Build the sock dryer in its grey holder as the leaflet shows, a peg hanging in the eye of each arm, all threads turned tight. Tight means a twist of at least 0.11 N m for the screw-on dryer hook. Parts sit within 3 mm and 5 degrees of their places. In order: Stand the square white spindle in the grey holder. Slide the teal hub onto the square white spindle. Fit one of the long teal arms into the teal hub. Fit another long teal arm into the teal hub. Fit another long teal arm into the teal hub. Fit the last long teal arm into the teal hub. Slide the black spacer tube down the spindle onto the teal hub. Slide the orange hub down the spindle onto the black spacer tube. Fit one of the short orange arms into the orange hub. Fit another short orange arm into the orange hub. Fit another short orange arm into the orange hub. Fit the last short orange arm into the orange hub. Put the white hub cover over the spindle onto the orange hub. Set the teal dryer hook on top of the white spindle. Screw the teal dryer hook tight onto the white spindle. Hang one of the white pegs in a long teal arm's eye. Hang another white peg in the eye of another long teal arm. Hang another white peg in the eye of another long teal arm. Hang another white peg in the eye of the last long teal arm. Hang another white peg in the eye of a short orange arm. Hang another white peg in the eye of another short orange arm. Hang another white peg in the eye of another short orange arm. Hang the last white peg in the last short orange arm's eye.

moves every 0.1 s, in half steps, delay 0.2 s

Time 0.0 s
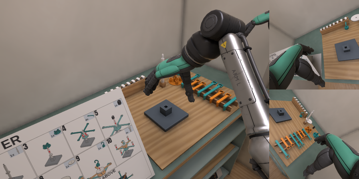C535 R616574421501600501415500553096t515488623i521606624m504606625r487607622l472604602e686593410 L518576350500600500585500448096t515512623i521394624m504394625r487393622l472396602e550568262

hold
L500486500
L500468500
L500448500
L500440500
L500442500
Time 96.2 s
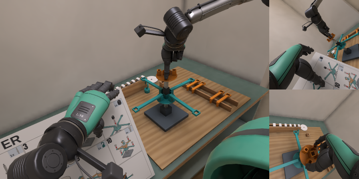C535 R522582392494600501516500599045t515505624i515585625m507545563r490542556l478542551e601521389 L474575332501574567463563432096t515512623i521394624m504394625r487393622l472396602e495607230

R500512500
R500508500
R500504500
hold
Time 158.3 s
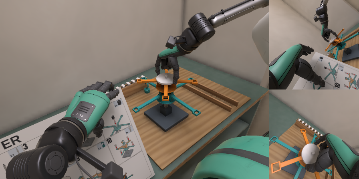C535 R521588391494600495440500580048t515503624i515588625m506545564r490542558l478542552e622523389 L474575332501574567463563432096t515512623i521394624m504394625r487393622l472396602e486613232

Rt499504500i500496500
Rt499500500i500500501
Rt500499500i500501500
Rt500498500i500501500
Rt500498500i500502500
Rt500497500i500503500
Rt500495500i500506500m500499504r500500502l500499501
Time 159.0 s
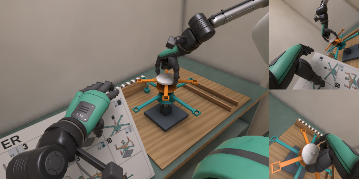C535 R521588391494600495440500580052t515501624i515590626m506545564r490542558l478542552e622523389 L474575332501574567463563432096t515512623i521394624m504394625r487393622l472396602e486613232

Rt500497500m500500506l501497503
Rm500500506r500499506l501498504
Rm500500505l500499502
R500488500m500499504r500499505l500500502
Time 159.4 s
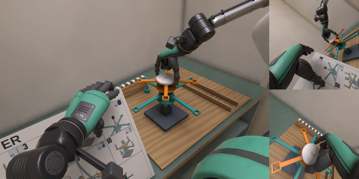C535 R521588391494600495440500580058t515497624i515596626m506544570r490541560l479539555e622523389 L474575332501574567463563432096t515512623i521394624m504394625r487393622l472396602e486613232

R501468503l500500502
R501462503e507486490
R502476501m500500501r500500501l500500502e505488491
Re499496496
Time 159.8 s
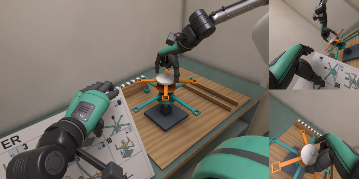C535 R521583392494600495440500580058t515497624i515596626m506543574r490540565l478539557e623522389 L474575332501574567463563432096t515512623i521394624m504394625r487393622l472396602e486613232

Rl500500502
hold
R500498500
hold
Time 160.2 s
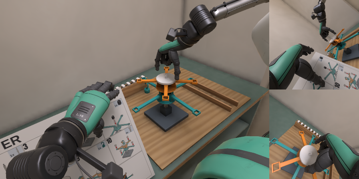C535 R521583392494600495440501580058t515497624i515596626m506543574r490540566l478539559e623521388 L474575332501574567463563432096t515512623i521394624m504394625r487393622l472396602e486613232

R498492508500494500500t500506500i500495500
R490482524503484499500t500512500i500490500
R481480548503466499500t500513500i500489500
R470488576503444497500t500512500i500489500
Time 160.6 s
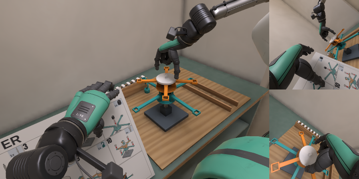C535 R521581393494600495436500577050t515502624i515591626m506543574r490540566l478539559e624522389 L474575332501574567463563432096t515512623i521394624m504394625r487393622l472396602e486613232

R461502597503430497500t500511500i500489500
R459516604505426497500t500511500i500489500e470566537
R460534601504430499500t500509500i500488500e456570532
R462552593506436502500t500509500i500488500e443572528
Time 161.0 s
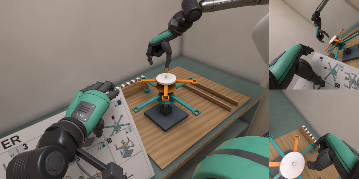C535 R514581411500600495410502543029t515517624i515577626m506543574r490540566l478539559e621533395 L474575332501574567463563432096t515512623i521394624m504394625r487393622l472396602e486613232

R466568588506444502500t500509500i500494500
R467576584506448502500t501499500i500497499
R470580575504452499500t501504499i501493498m500500498r500500499l501500499
R474578563504456499500t500501500i500498500m500501500r499500500l501500500
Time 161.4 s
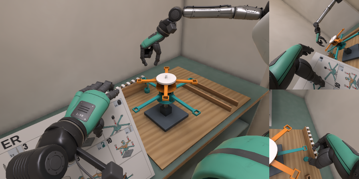C535 R507593429501600498400501503015t515526624i515567626m506543574r490540566l478539559e608548400 L474575332501574567463563432096t515512623i521394624m504394625r487393622l472396602e486613232

R481574548504464501500t500502500i500499500m500500501
R489570528504478501500t500505499i500497499m500500499r500500498l500500499
R496560511502490501500t500499500i499501500m500499500r500500499l500500499
R501538503502496501500t500501500i500499500r500500501l500500501
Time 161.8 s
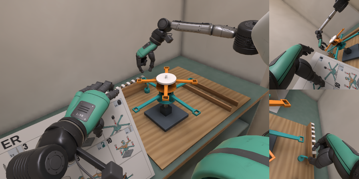C535 R503608439501600500402501478012t515527624i516564625m506544574r490540566l479539559e591561396 L474575332501574567463563431096t515512623i521394624m504394625r487393622l472396602e486613232

R502520501t500504499i500497499m500500499r500500499l500500499
R500508500t501506499i501495499m500500497r500500497l501500497
R500504500t500506499r500500497l501500497
Rt499497501i499505501m500500499r500500499l501500500
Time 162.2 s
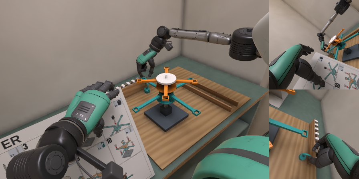C535 R503614439501600500403501476006t516531623i516561624m506543572r490540564l479539558e590564396 L474575332501574567463563432096t515512623i521394624m504394625r487393622l472396602e486613232

R500500500m500500502r500500502l500500503
Ri499505501
Rm500500502r500500502
Rm500500502r500500502
